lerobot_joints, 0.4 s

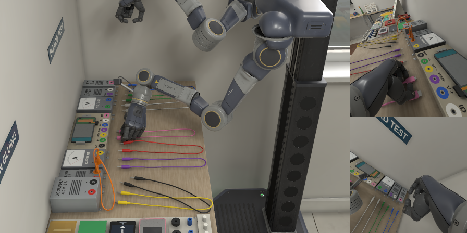R joints -51 88 51 92 -66 -98 -30, 536 -118 340, 0 0 -100, 100 0 0, 6, tips 17 32 106, 18 62 108, 6 43 74, -10 40 66, -21 39 60. L joints -12 34 -22 66 -32 -101 128, 570 145 2, 43 4 -90, 8 -100 0, 9, tips 18 -29 106, 18 -63 107, 6 -43 74, -10 -40 66, -21 -39 60. Torso joints 614. Base. Camera 421 1518 999, -3 -83 -55, -100 3 1
{"right_j1.pos": -51.2, "right_j2.pos": 87.6, "right_j3.pos": 51.1, "right_j4.pos": 92.4, "right_j5.pos": -65.9, "right_j6.pos": -98.2, "right_j7.pos": -30.4, "right_grip.pos": 6, "right_thumb_x.pos": 17.2, "right_thumb_y.pos": 31.9, "right_thumb_z.pos": 105.9, "right_index_x.pos": 17.8, "right_index_y.pos": 62.1, "right_index_z.pos": 108.0, "right_middle_x.pos": 6.1, "right_middle_y.pos": 43.2, "right_middle_z.pos": 74.2, "right_ring_x.pos": -9.6, "right_ring_y.pos": 40.2, "right_ring_z.pos": 66.4, "right_little_x.pos": -21.2, "right_little_y.pos": 39.4, "right_little_z.pos": 59.9, "left_j1.pos": -12.3, "left_j2.pos": 33.5, "left_j3.pos": -21.8, "left_j4.pos": 66.3, "left_j5.pos": -32.5, "left_j6.pos": -100.6, "left_j7.pos": 128.4, "left_grip.pos": 9, "left_thumb_x.pos": 17.8, "left_thumb_y.pos": -29.0, "left_thumb_z.pos": 106.5, "left_index_x.pos": 18.4, "left_index_y.pos": -62.5, "left_index_z.pos": 106.5, "left_middle_x.pos": 5.7, "left_middle_y.pos": -43.1, "left_middle_z.pos": 74.2, "left_ring_x.pos": -9.8, "left_ring_y.pos": -39.9, "left_ring_z.pos": 65.8, "left_little_x.pos": -21.5, "left_little_y.pos": -38.8, "left_little_z.pos": 59.9, "t1.pos": 613.8, "forward.pos": 0.0, "left.pos": 0.0, "turn_left.pos": 0.0}

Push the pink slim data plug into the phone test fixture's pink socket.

{"right_j1.pos": -51.2, "right_j2.pos": 87.7, "right_j3.pos": 51.1, "right_j4.pos": 92.2, "right_j5.pos": -66.0, "right_j6.pos": -98.2, "right_j7.pos": -30.2, "right_grip.pos": 6, "right_thumb_x.pos": 17.2, "right_thumb_y.pos": 31.8, "right_thumb_z.pos": 106.0, "right_index_x.pos": 17.1, "right_index_y.pos": 62.3, "right_index_z.pos": 107.6, "right_middle_x.pos": 6.0, "right_middle_y.pos": 43.3, "right_middle_z.pos": 75.0, "right_ring_x.pos": -9.7, "right_ring_y.pos": 40.9, "right_ring_z.pos": 66.1, "right_little_x.pos": -20.4, "right_little_y.pos": 39.4, "right_little_z.pos": 59.7, "left_j1.pos": -11.8, "left_j2.pos": 32.6, "left_j3.pos": -21.4, "left_j4.pos": 66.5, "left_j5.pos": -31.8, "left_j6.pos": -99.7, "left_j7.pos": 128.5, "left_grip.pos": 11, "left_thumb_x.pos": 18.0, "left_thumb_y.pos": -28.8, "left_thumb_z.pos": 106.6, "left_index_x.pos": 16.1, "left_index_y.pos": -67.4, "left_index_z.pos": 109.5, "left_middle_x.pos": 5.7, "left_middle_y.pos": -43.2, "left_middle_z.pos": 74.3, "left_ring_x.pos": -9.9, "left_ring_y.pos": -40.2, "left_ring_z.pos": 65.6, "left_little_x.pos": -21.3, "left_little_y.pos": -38.7, "left_little_z.pos": 60.0, "t1.pos": 613.2, "forward.pos": 0.1, "left.pos": 0.0, "turn_left.pos": 0.0}
